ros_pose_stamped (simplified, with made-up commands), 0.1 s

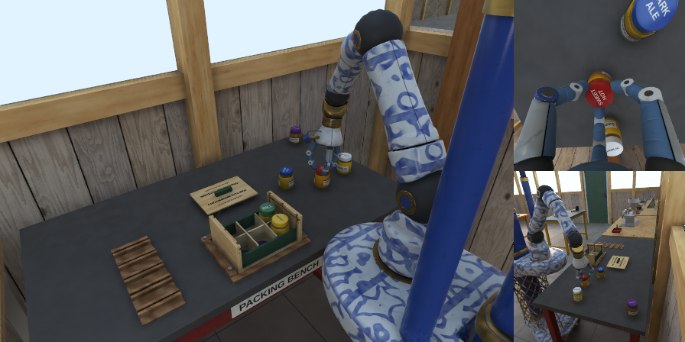R 482 -127 69, 0 16 -99, 84 -54 -9, 38, tips 0 -26 146, 24 13 146, -24 14 146. Base. Camera -235 567 660, 73 -45 -52, -54 -84 -5
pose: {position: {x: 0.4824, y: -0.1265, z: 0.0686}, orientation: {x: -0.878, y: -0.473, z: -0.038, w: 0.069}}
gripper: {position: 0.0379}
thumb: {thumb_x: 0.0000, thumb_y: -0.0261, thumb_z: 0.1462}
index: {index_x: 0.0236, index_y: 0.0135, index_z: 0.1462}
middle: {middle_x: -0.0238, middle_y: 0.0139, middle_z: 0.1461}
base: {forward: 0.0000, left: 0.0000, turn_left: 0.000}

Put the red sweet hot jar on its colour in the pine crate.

pose: {position: {x: 0.4826, y: -0.1265, z: 0.0863}, orientation: {x: -0.878, y: -0.473, z: -0.038, w: 0.069}}
gripper: {position: 0.0231}
thumb: {thumb_x: 0.0000, thumb_y: -0.0138, thumb_z: 0.1414}
index: {index_x: 0.0086, index_y: 0.0049, index_z: 0.1390}
middle: {middle_x: -0.0090, middle_y: 0.0047, middle_z: 0.1393}
base: {forward: 0.0000, left: 0.0002, turn_left: 0.000}
